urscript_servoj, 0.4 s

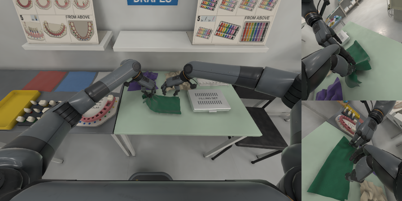R joints 72 61 -82 95 113 -42 -41, 590 -121 898, -1 0 -100, 24 97 0, 44, tips 16 17 123, 26 77 124, 6 77 125, -13 40 66. L joints 50 30 -45 81 84 -74 -51, 585 15 885, -1 0 -100, 10 100 0, 0, tips 18 -42 122, 24 -57 124, 6 -54 123, -14 -42 56. Torso joints 673. Base. Head 0 52. Camera 125 0 1421, 61 0 -79, 0 -100 0
servoj([1.2505, 1.0624, -1.4336, 1.6581, 1.9640, -0.7359, -0.7222]) # right
rq_move(139) # right
set_thumb([0.016, 0.017, 0.123]) # right
set_index([0.026, 0.077, 0.124]) # right
set_middle([0.006, 0.077, 0.125]) # right
set_ring([-0.013, 0.040, 0.066]) # right
servoj([0.8799, 0.5227, -0.7812, 1.4136, 1.4736, -1.2977, -0.8914]) # left
rq_move(255) # left
set_thumb([0.018, -0.042, 0.122]) # left
set_index([0.024, -0.057, 0.124]) # left
set_middle([0.006, -0.054, 0.123]) # left
set_ring([-0.014, -0.042, 0.056]) # left
set_torso([0.673])
set_base([0.000, 0.000, 0.0000])
set_head([0.0010, 0.9088])

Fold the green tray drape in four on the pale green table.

rq_move(138) # right
set_thumb([0.016, 0.016, 0.123]) # right
servoj([0.8492, 0.5110, -0.7987, 1.4078, 1.4517, -1.2659, -0.9029]) # left
set_thumb([0.019, -0.052, 0.118]) # left
set_index([0.023, -0.049, 0.121]) # left
set_middle([0.006, -0.051, 0.121]) # left
set_ring([-0.013, -0.042, 0.057]) # left
set_base([0.000, 0.000, 0.0003])
